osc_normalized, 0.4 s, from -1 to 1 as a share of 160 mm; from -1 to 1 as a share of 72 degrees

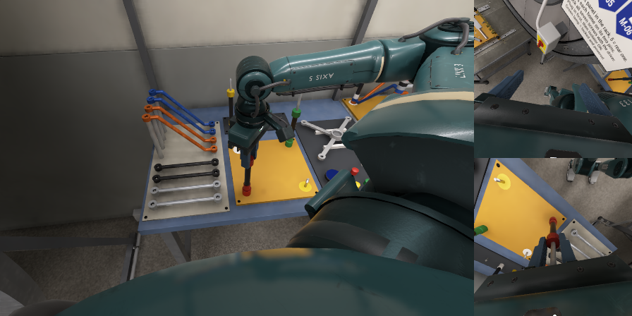R 336 -316 156, 0 0 -100, -29 96 0, 24. L 107 322 524, 54 -2 -84, 9 -99 8, 110. Base. Head -42 48. Camera 88 -52 561, 50 -45 -74, -67 -74 0

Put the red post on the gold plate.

[0.002, -0.002, 0.000, -0.004, 0.004, -0.247, 0.99, 0.000, 0.000, 0.000, 0.000, 0.000, 0.000, -1.00, 0.000, 0.000, 0.000, 0.000, 0.000]
